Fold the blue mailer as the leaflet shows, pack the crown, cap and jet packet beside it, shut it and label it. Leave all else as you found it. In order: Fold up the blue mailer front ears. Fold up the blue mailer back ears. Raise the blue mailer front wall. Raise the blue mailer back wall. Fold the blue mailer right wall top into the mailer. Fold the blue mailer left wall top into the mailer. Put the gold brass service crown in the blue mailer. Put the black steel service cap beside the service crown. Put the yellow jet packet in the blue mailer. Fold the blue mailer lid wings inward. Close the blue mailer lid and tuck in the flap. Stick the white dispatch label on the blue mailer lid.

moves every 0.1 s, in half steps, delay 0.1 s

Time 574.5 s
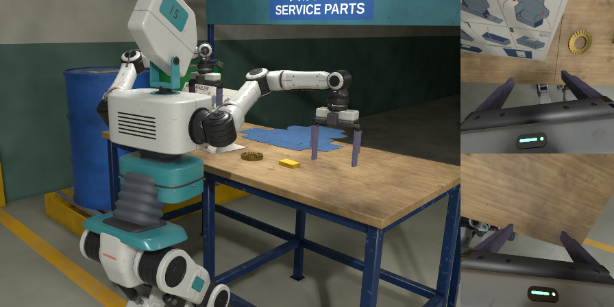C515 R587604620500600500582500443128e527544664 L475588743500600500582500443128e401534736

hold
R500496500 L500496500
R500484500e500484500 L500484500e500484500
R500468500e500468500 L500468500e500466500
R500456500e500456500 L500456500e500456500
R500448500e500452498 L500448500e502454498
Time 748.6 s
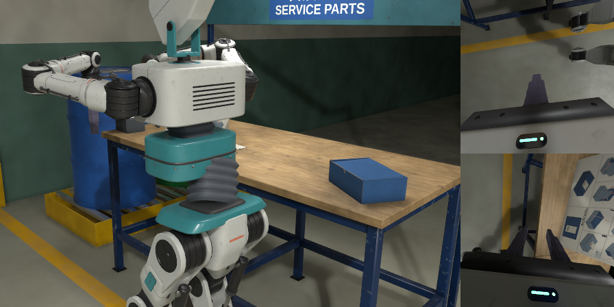C515 R430595729511593535570468564050e492521729 L374594675500600500570500429000e354536605

B548500500
B554500500
B559500500
B564500500
B567500500
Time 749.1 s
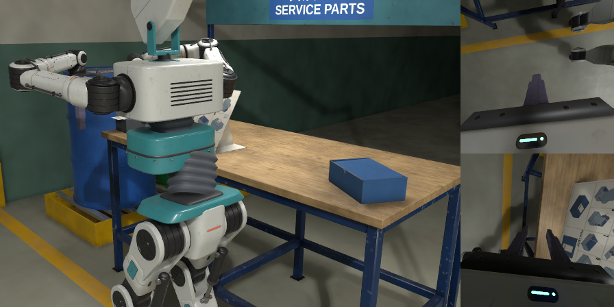C515 R410595749511593534570468564050e471521750 L353594695500600500570500429000e332536626

B568500501
B568500501
B567500500
B564500500
B560500500
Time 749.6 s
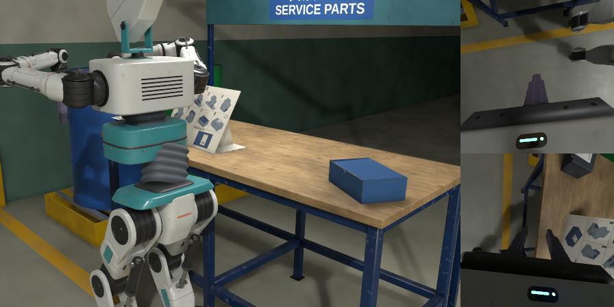C515 R383595775511593534570468564050e444521776 L327594722500600500570500429000e306536652

B555500500
B549500500
B542500500
B533500500
B524500500
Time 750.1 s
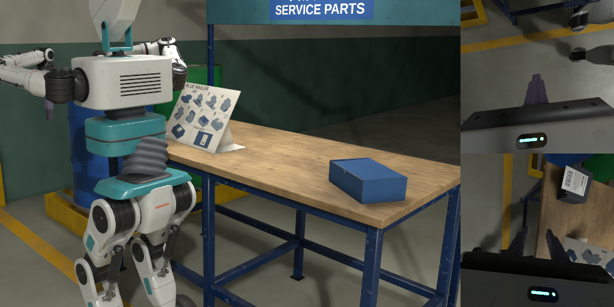C515 R364595794511593534570468564050e426521793 L307594741500600500570499429000e288536669

B514500500
hold
hold
hold
hold
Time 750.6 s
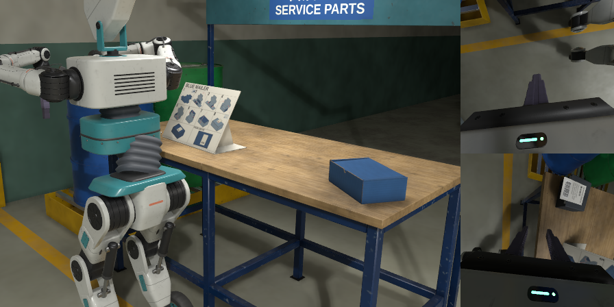C515 R360595797511593534570468564050e424521796 L304594744500600500570500429000e286536672

hold
hold
R498500504502500500500
R491504526514500493500
R485506549527500489500
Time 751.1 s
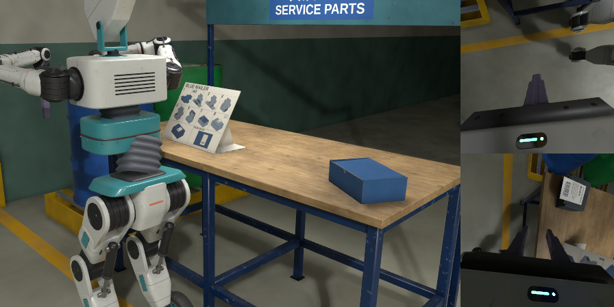C515 R360595799512593536570466563050e422521795 L304594744500600500570500429000e286536672

R481506557533500486500
R481504559535500486500
R481504559535500486500
R479504559533500486500
R479502557533500486500e443508473
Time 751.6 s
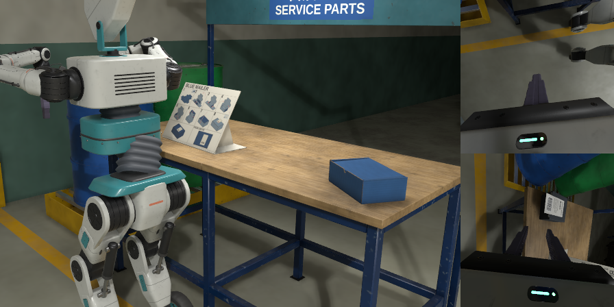C515 R355597814523575562563440549050e406523790 L304594744500600500570500429000e286536672

R479502557535500486500
R479500557535498486500
R481502553531498486500
R488500533520498493500
hold
